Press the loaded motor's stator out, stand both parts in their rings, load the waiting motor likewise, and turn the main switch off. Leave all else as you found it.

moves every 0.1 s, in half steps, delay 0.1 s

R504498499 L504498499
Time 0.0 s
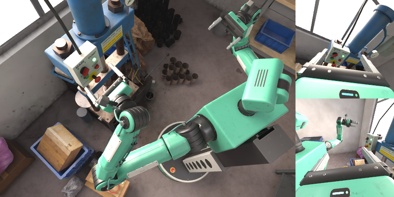C567 R588658388426509433433483572110e666737441 L462648329439520576568464564110e467715246

B502502504
B508506515
B517513530
B525519544
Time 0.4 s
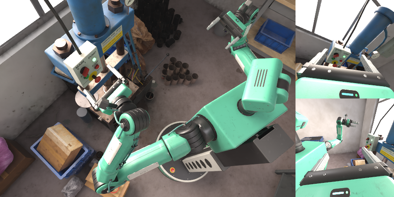C567 R585658388428509431431483570110e663737443 L460647325436520575566464566110e467715244

B531525555
B535529565
B539532572
B540534575
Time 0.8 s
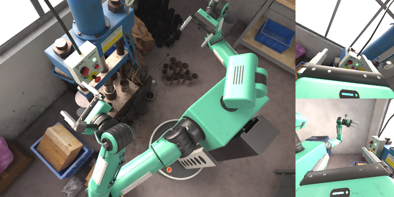C567 R548658386443509418418483555110e612737455 L438648299423521561552464578110e462715219

B540534574
B537532571
B534528564
B529524554
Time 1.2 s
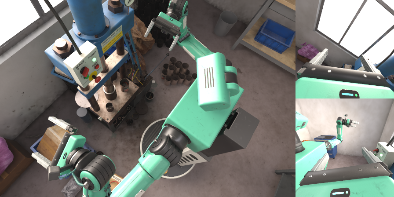C567 R515658376459509409410483539110e572737456 L423648271413521545536464586110e462715200

B523518542
B515512528
B507505513
hold
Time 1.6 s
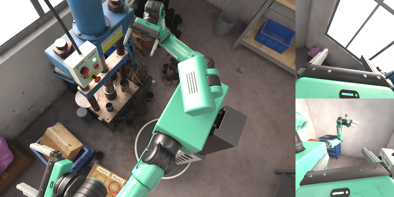C567 R497658367469509405406483529110e541737453 L417648253409520536527464589110e464714185

hold
hold
hold
hold
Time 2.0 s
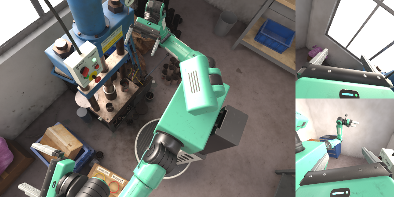C567 R499658368469509405406483529110e540737453 L419648253409520536527464589110e464714184

hold
hold
hold
R504500501 L504498501
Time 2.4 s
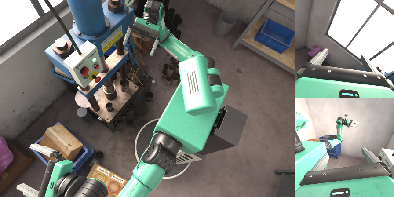C567 R498658368469509405406483529110e539737453 L418648253409520536527464589110e464715184

R502506500 L502504500
R502512500e500514500 L502512500e500512500
R504518501e498522500 L504518501e503518496
R504524501e496528499 L506524501e503524496
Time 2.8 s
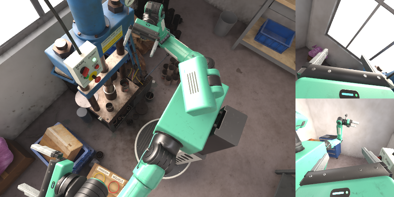C567 R498660368469509405406483529110e540738453 L418650253409520536527464589110e464716185

R504530501e498534500 L504528501e500530498
R504538501e500542500 L504538501e500538500
R504544503e502546498 L504544503e500544500
R504550503e504552499 L504550501e497552504
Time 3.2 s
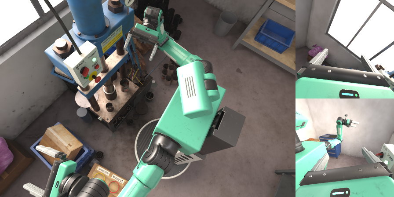C567 R498669368469509405406483529110e540748453 L418659253409520536527464589110e464726184

R504554501e504554499 L504550501e497556506
R504550501e502552498 L504548501e498550502
R504546501e500548498 L504544501e500546500
R504542501e500544498 L504542501e500542500
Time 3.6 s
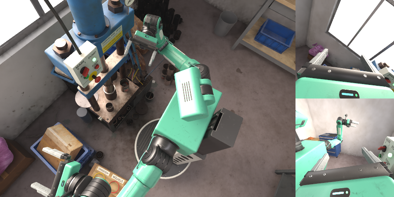C567 R498680368469509405406483529110e540759453 L418670253409520536527464589110e464737185

R504538501e498540500 L504536501e500538498
R504542501e500544500 L504540501e500542498
R504544501e500546500 L504544501e500544500
R504546501e500548498 L504546503e500546500
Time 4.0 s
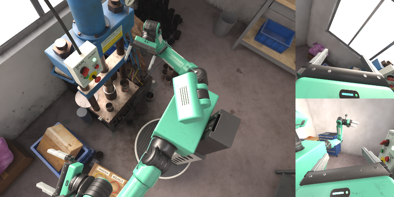C567 R498688368469509405406483529110e540765453 L418678253409520536527464589110e464744185

R504540501e498544498 L504540501e502540498
R504538501e498542500 L504538501e502538498
R504540501e500544500 L504540501e500542500
R502542500e500544500 L504540501e500542500
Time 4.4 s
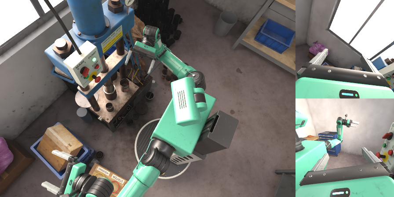C567 R498697368469509405406483529110e540775453 L418687253409520536527464589110e464753185

R502540502e500544500 L504538501e500540498
R504542501e500546500 L504542501e500542500
R504542501e500546500 L504542501e500542500
R504544501e500546498 L504542501e500544500
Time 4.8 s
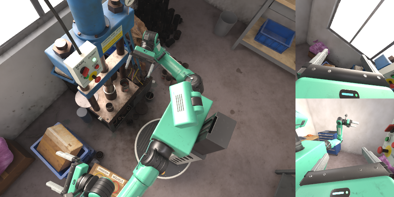C567 R498706368469509405406483529110e540784453 L418696253409520536527464589110e464762185

R504542501e500544498 L502540500e500542500
R504542501e500544500 L502540500e500542500
R502542500e500544500 L504542501e500542498
R502540500e498544500 L504540501e502540498
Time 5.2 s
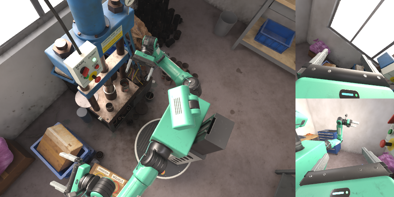C567 R498716368469509405406483529110e540793453 L418705253409520536527464589110e463772185

R504542501e500544498 L504540503e500540500
R504540501e500542500 L504538501e500540500
R504540503e500544500 L504540501e500542500
R504540503e498544500 L502540500e500542498
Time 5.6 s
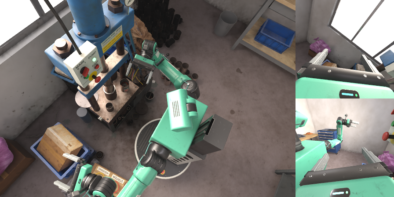C567 R498725368469509405406483529110e540802453 L418714253409520536527464589110e464780185

R504544501e500548498 L502542500e500544500
R502544500e500546498 L504542501e500542500
R502540500e500542500 L504538501e500540498
R504538501e498540500 L504538501e502538498
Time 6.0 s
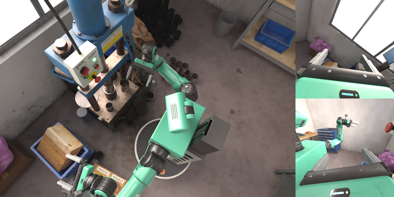C567 R498734368469509405406483529110e540811453 L418724253409520536527464589110e464790185

R504542501e500544500 L504540501e500542500
R502542500e500546500 L504542501e500544500
R502542500e500544500 L502542502e500542500
R504540501e500544500 L502540500e502540498
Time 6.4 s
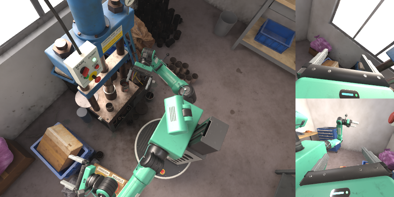C567 R498743368469509405406483529110e540820453 L418733253409520536527464589110e464799185

R504540501e498542500 L504536501e502538498
R504534501e494536499 L504532501e503530494
R502526500e494528501 L504524501e505522495
R502518500e498520500 L504518501e503516496
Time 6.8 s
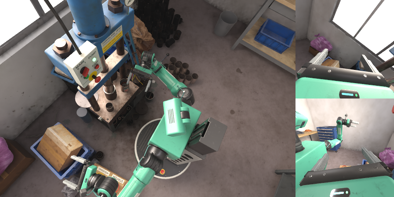C567 R498751368469509405406483529110e540829453 L418741253409520536527464589110e464807185

R504510501e500512500 L504510501e500512500
L502504500
hold
hold
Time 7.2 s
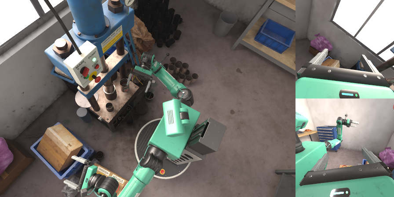C567 R498753368469509405406483529110e539831453 L418742253409520536527464589110e464809184

hold
R510506516496506497460 L504508511500504500500
R517512533492512497460 L504518523500508500500
R528518553487520494460 L505526533500512498500
R536524568483524491470 L506530539500516498500
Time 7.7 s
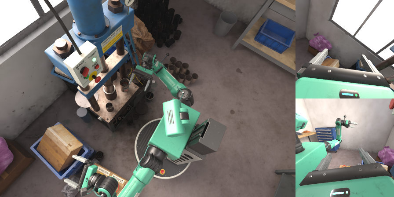C567 R500754371465507407407485534080e544834455 L418745255410521538529464588110e464811185

R541530577481528491500 L505536545500518498500
R540532581479530491500e624562497 L504542553500520498500
R540534581479530491500e622562485 L501544559500522500500
R540536583479530491500e616562472 L498540562498522500500
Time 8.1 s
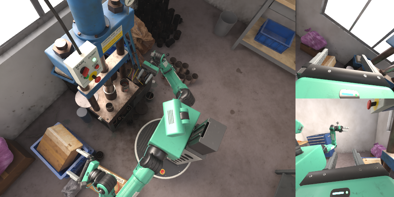C567 R508761389445496417417499555050e575848456 L418753266417522551541463583110e461821190

R539540585479530491500e607564460 L496538564496520499500
R541544587479530491500e597564448 L496534564496518499500
R539548587479530491500e585566438 L494532566496518499500
R539550589479530491500e572564430 L495530568494516501500
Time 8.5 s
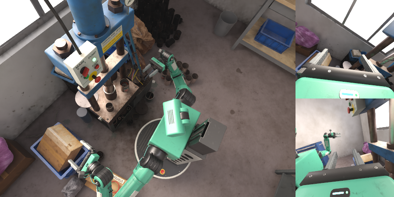C567 R516769407428489432431514571050e596862446 L417762280425523562553465577110e461822191

R537556587479530491500e563562423 L497528568494514501500
R538560583477532490500e555558418 L499526569494512501500
R538564579477532490500 L500524567491512503500
R537566575479530493500 L502524565491510503500
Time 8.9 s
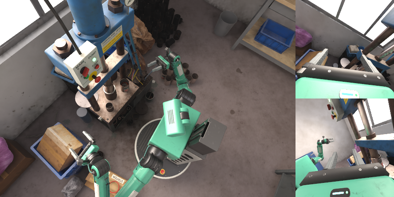C567 R522780423415486449447528580050e606871434 L416767293430526567560468574110e461816189

R536568568479530493500 L504524565494508501500
R534572564477530492500 L506524568494508501500
R535574560477530492500 L509524570491510503500
R535574560479532493500 L513524569491508503500
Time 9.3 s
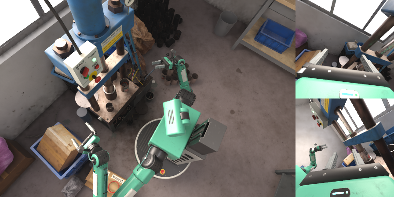C567 R530794438405484472468544584050e615881415 L416773307435529570565473571110e453811194

R535576560479532493500 L516522567491506503500
R533578560477530492500 L518524566491506503500
R529578559477530492500 L520526564491506503500
R529578561477530492500 L523526562491506503500
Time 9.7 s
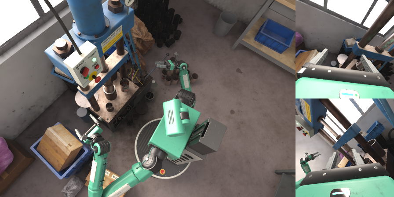C567 R537811451401487496489559580050e620885397 L418778322438532571569479569110e442816210

R529580561477530492500 L525528563492506501500
R531582564479530493500 L527528561492506501500
R530584565477530492500e497506457 L529528559492506501500e475518571
R530584565477530492500e493506467 L531528558491506503500
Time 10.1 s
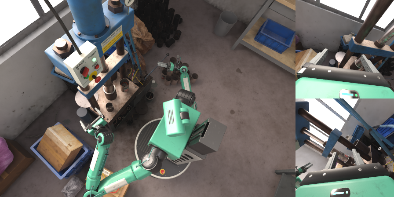C567 R542828464402494519509571569050e622887384 L423785336441536572572484568110e434819225

R528586567477530490500e494506473 L534532556491506503500
R530586567477530492500 L536532554492506501500
R530586569477530492500 L538532553492506501500
R532588570477530492500 L541534551492506501500
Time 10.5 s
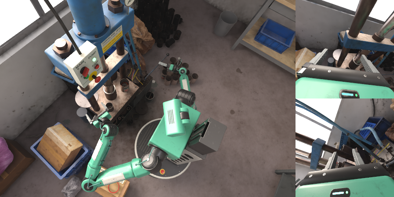C567 R548846479408504540527581552050e621888378 L430791348443540572575489565110e430822239

R532588568477532492500 L543536547492508501500
R532588568477532492500 L544538543492508501500
R532586568477530490500 L544538539492508501500
R534584568477530490500e469508517 L547540538490508500500
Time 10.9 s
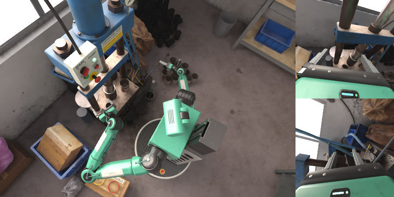C567 R554865493420518557540586530050e618889378 L438799359447544572578493562110e429824252

R536584566477530492500e462510520 L549540534490508500500
R536582566477530492500 L548538532492508501500
R536580566477530490500 L543534525494508499500
R536580564477532490500 L537530520494506499500e507518533
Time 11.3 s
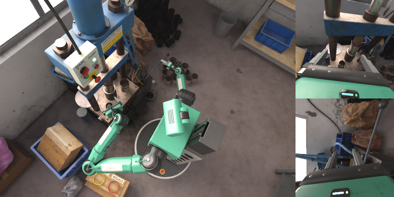C567 R561884508434533568549587506050e612891382 L448808367451549572582497558110e429827262

R537578562477532490500 L530526515494506499500e508518528
R537574560477530490500 L526522512494506501500
R532564554481526493500 L521516509
R527552545485522494500 L517512507498502500500
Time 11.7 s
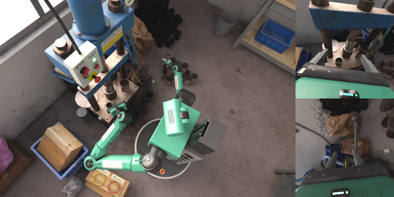C567 R569903523455550574554581478050e601892393 L455814371454553572584500554110e430830269

R519538531488516496500
R513524518490510496500
R509510507
hold
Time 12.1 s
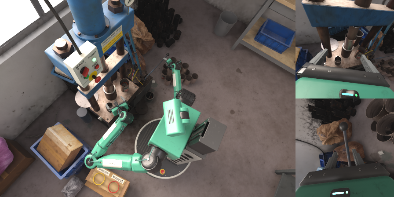C567 R573910529463557573553578466050e598891397 L457816372455553572585500553110e430831270

hold
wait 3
R500494500 L501498496
hold
hold
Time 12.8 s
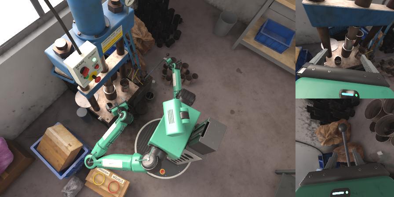C567 R573910530464558573553577466050e598891397 L457816372455553572585500553110e430830270

R500498498
hold
R500500500500500500492
R498510514
R495520532
R493532545
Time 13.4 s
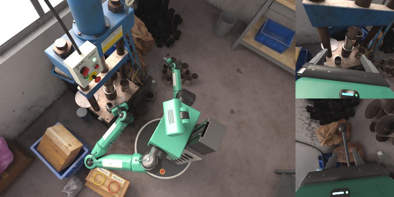C567 R573912531464558573553577466050e597891398 L457816372455553572585500553110e430830270

R492536549
R493530541
R495520530
R498508514
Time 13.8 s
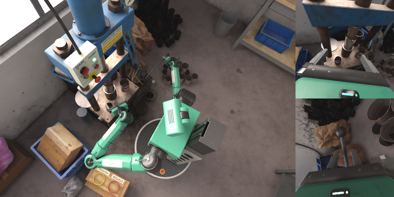C567 R571919540464558573553577466042e596888407 L457816372455553572585500553110e430830270

hold
hold
hold
hold
R500498498500502500460
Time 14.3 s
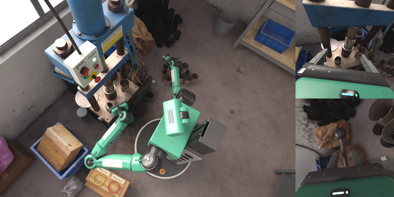C567 R571920542464558573554577466042e596887409 L457816372455553572585500553110e430830270

R500498498500502500460
R500496500502500500469
hold
hold
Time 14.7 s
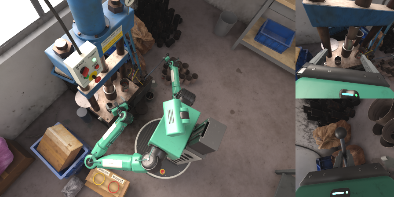C567 R571920542464558573553577465013e595887409 L457816372455553572585500553110e430830270

hold
R502510500495500503500
R505536505489500508500
R505556505484500514500
R506564503481500515500
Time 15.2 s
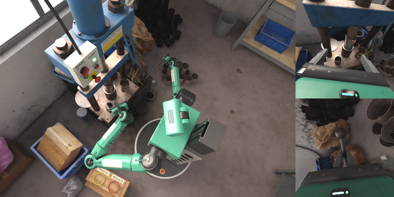C567 R571924543463559572551577463013e595887411 L457816372455553572585500553110e430830270

R502572500479500515500
R501588496473500518500e490476549
R497578493475500516500
R497544493
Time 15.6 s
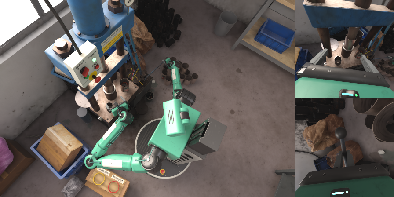C567 R572939543455564562542577452013e595883419 L457816372455553572585500553110e430830270

hold
hold
hold
hold
